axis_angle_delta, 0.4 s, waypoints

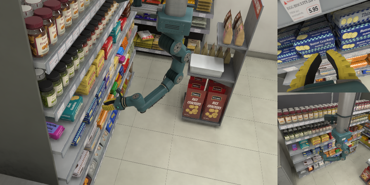R 346 141 801, 91 0 -42, 0 -100 -1, 16. Base. Camera -59 1401 2039, 11 -75 -65, -98 -20 6

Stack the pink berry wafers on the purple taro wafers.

position: 0.0 -0.1 0.0; rotation: 0.03 -0.03 1.00 0.1; gripper: 1.5
base: 0.0 -10.4 -0.1
